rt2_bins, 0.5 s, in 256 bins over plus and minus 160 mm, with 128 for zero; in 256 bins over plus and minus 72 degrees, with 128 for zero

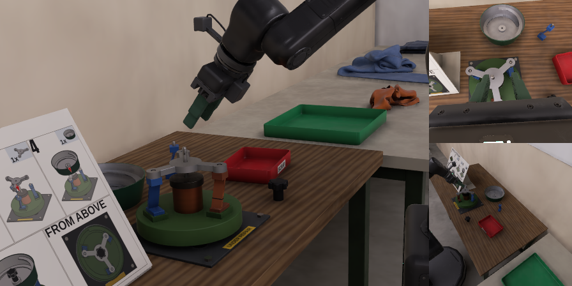R 533 86 221, 59 -20 -78, -25 -97 5, 40. Base. Camera 174 1063 465, 31 -91 -27, -95 -31 -6

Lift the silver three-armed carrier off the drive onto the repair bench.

0 97 143 93 132 128 142 162 128 128 128
